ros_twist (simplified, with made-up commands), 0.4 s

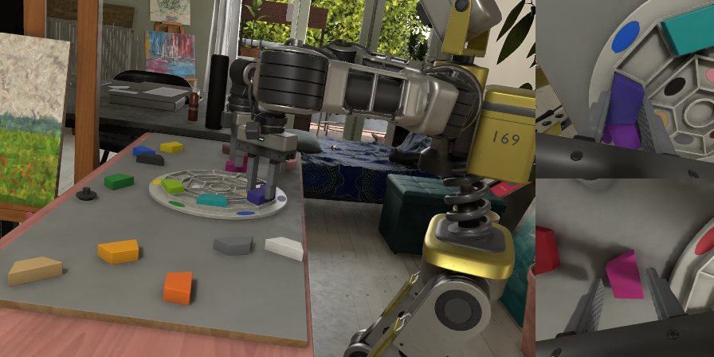R 504 -6 940, 0 0 -100, -62 78 0, 48. L 351 202 950, 0 0 -100, 98 -18 0, 33. Base. Camera 0 1116 1266, 33 -90 -29, -92 -38 12

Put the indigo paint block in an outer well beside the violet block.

right_twist: {linear: {x: 0.000, y: 0.000, z: -0.014}, angular: {x: -0.02, y: 0.00, z: 0.00}}
right_gripper: {position: 0.031}
left_twist: {linear: {x: -0.001, y: 0.000, z: -0.017}, angular: {x: 0.00, y: 0.00, z: 0.00}}
left_gripper: {position: 0.048}
cmd_vel: {linear: {x: 0.000, y: 0.000}, angular: {z: 0.000}}
